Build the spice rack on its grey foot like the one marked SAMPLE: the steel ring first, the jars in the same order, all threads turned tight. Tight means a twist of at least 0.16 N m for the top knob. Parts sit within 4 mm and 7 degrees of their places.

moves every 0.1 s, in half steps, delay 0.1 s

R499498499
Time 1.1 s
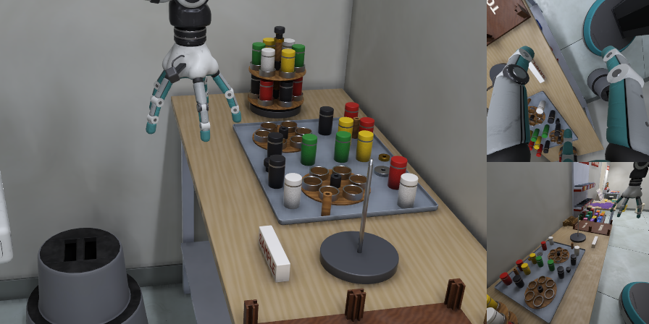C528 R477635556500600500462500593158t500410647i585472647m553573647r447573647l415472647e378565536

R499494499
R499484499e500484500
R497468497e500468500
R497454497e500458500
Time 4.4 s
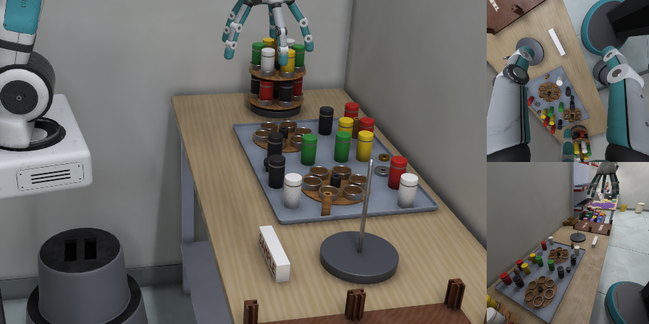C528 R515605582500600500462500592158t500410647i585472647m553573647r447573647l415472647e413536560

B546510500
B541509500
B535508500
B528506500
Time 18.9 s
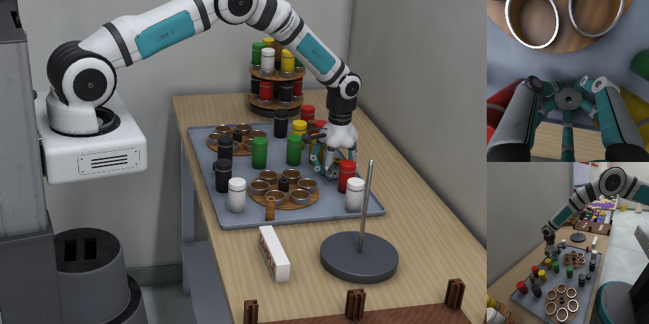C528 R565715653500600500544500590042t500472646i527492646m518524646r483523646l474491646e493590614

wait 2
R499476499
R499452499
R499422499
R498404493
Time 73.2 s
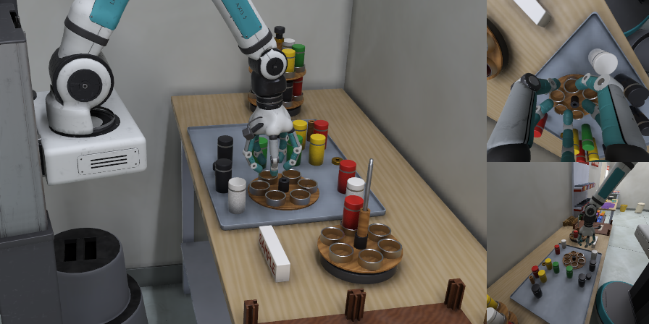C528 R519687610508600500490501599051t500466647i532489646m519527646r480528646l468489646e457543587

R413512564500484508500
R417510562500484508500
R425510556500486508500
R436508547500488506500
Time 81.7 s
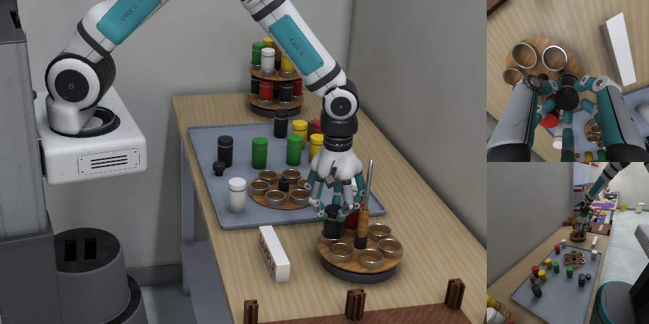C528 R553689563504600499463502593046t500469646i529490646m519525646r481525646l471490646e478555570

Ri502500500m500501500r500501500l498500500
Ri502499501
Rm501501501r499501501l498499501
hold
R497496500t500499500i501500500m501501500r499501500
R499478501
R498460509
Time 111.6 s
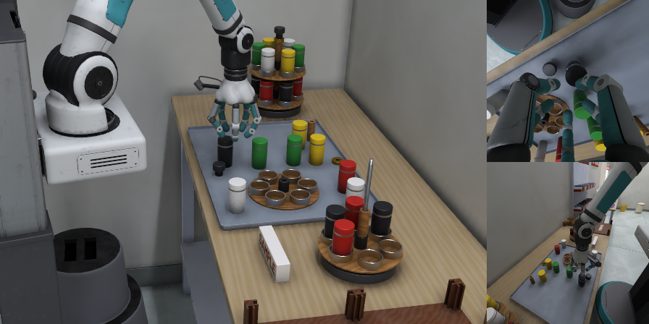C528 R496690661501600499593500537052t500466646i532490647m520528647r480528647l468490647e454549611

R471502523501498501500
R485500511
hold
hold
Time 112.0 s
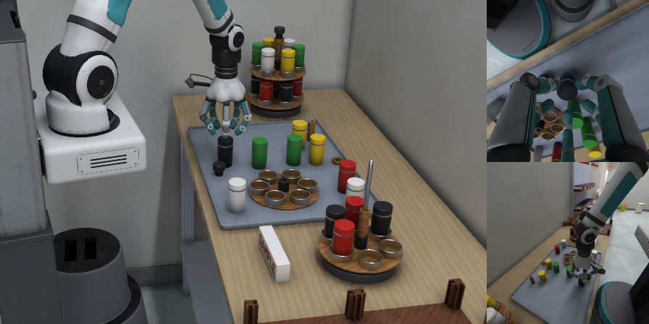C528 R491691666500600499593500538052t500466646i532490647m520528647r480528647l468490647e451550614

hold
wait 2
R500498494
hold
hold
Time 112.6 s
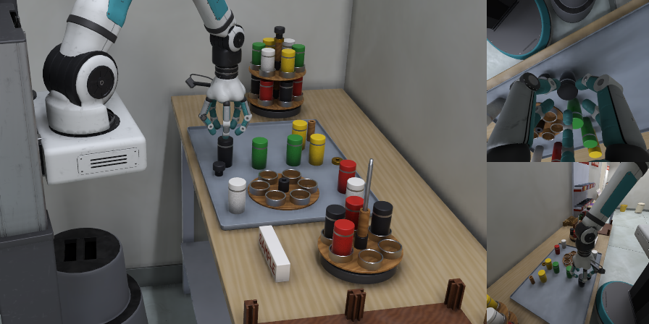C528 R492691665500600499593500538052t500466646i532490647m520528647r480528647l468490647e452550614

hold
R500514497
R500530497501500499500i498500500m499499500r501499500l502501500
R501534499t500504501i495501500m497496500r503496500l505502500
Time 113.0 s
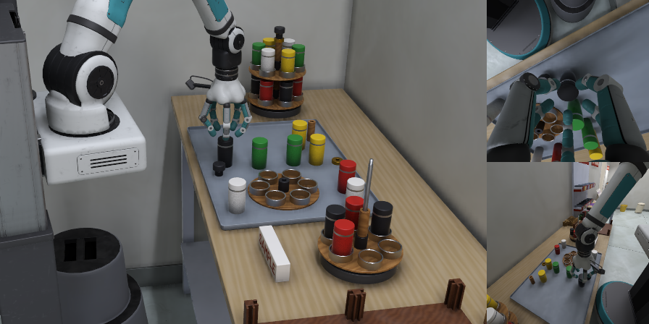C528 R492693665500600499593500538052t500466646i532490647m520528647r480528647l468490647e452550615

R500528497
R500514497t500504500i495502500m497496500r503496500l505501500
R498504496i498501499m499498499r501498499l502501499
Rt500507497i491503496m495492496r505492496l509503496
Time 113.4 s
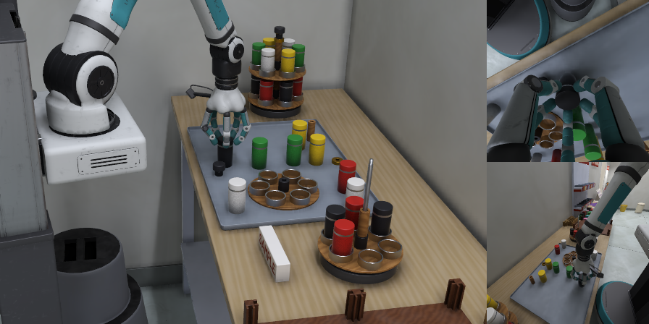C528 R492698665500600500593500538043t500470647i527491647m517524647r483524647l473491647e454553618

Rt500510496i486505494m492488494r508488494l514505494
Rt500514494i480506490m488484491r512484491l520506490
Rt500513494i480506490
Rl519506490
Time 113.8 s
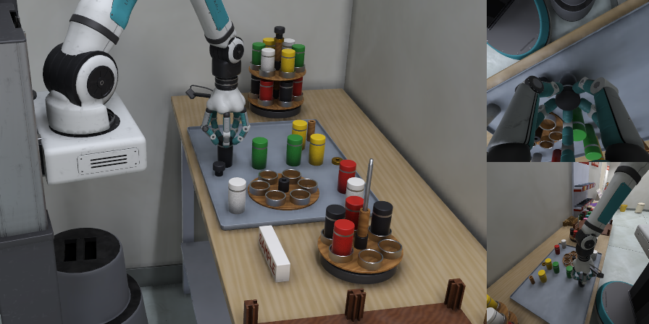C528 R492698665501600500593500538035t500474645i525492646m515520645r485520645l476492645e455553618

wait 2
R501476496
R505452491
R516432474
R529424453
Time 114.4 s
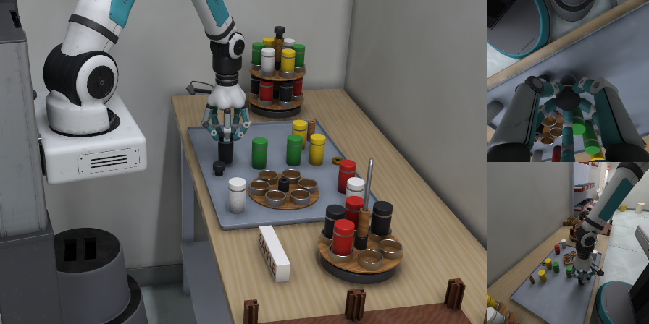C528 R492694665501600500593499538035t500474645i525492646m515520645r485520645l476493645e453551615

R542432433501500501500
R551446420
R555454415
R556456414
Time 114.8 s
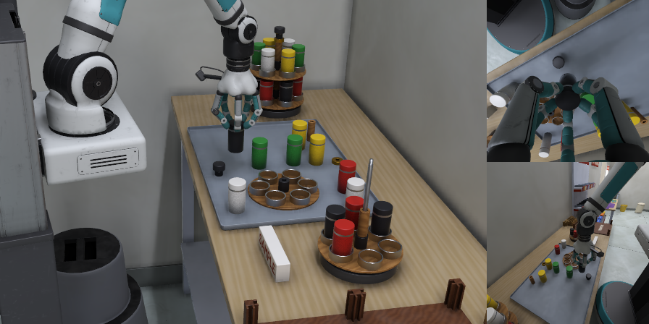C528 R501680652500600501593500538035t500474645i525492646m515520645r485520645l476493645e450544602

R556456414
R555456412
R554456414501500499500
R555454415i481507490l519505490
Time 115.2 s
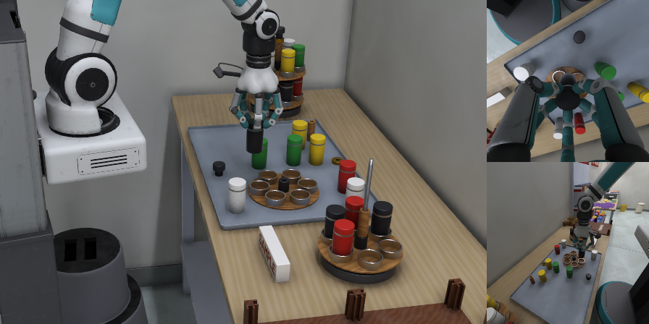C528 R514670631500600501593500538035t500474645i525492646m515520645r485520645l476493645e448540590

R556456414
R556456414
R555456412
R554454414
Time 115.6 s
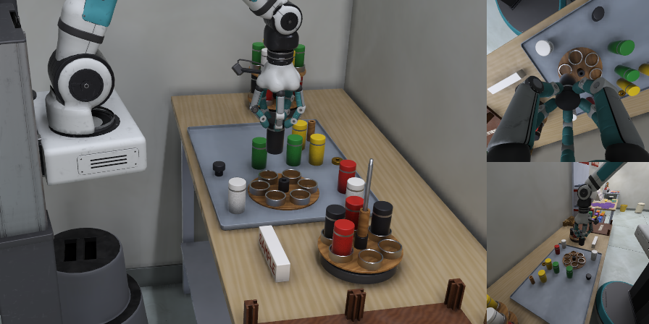C528 R524662616500600502593499538035t500474645i525492646m515520645r485520645l476492645e448539585

R554456414
R554456414500502500500
R555456415
R555456415500500500500
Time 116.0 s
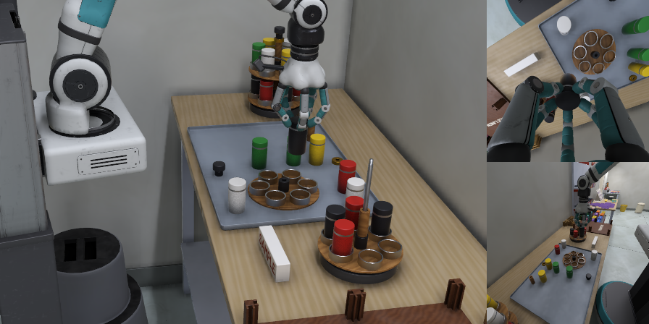C528 R536653597500600503593499537035t500474645i525492646m515520645r485520645l476492645e449539580

R554456414
R555456412
R554456414
R555456415
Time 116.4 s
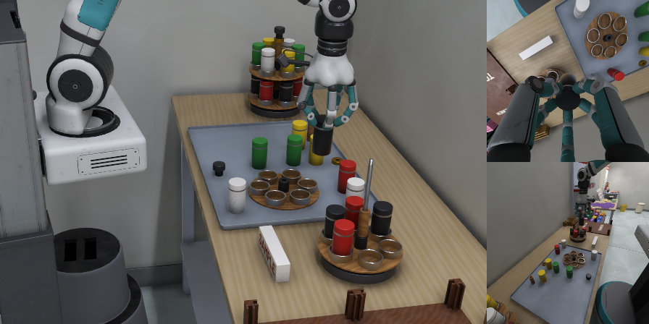C528 R548644579500600503593499537035t500474645i525492646m515520645r485520645l476492645e454541575

R555456415500500500500
R554456414
R554456414
R554462417
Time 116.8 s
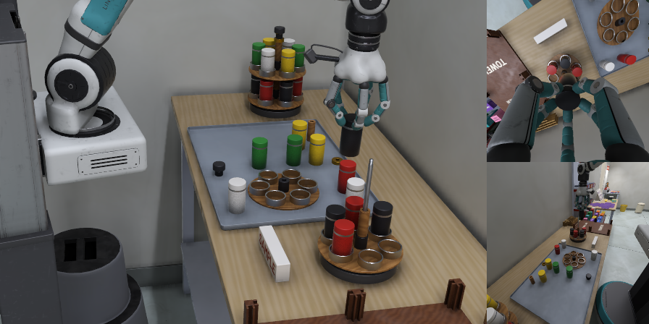C528 R559635561499600503593499537035t500474645i525492646m515520645r485520645l476492645e462545570

R550492421501500499500
R543528431
R525568458
R509594484
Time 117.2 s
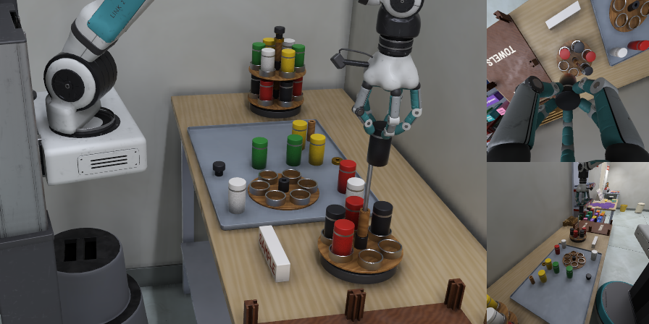C528 R570634544499600504593499537035t500474645i525492646m515520645r485520645l476492645e473552563

R499606499
R496608502
R496606502
R497602500
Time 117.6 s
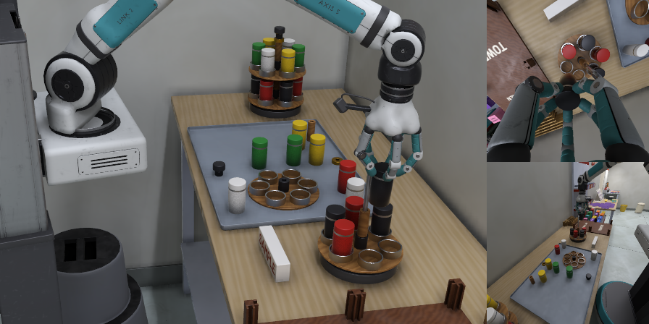C528 R572655542499600504593499537035t500474645i525492646m515520645r485520645l476492645e479557561

R497590500
R496576502
R497554500r510485492l520504490
R497536500
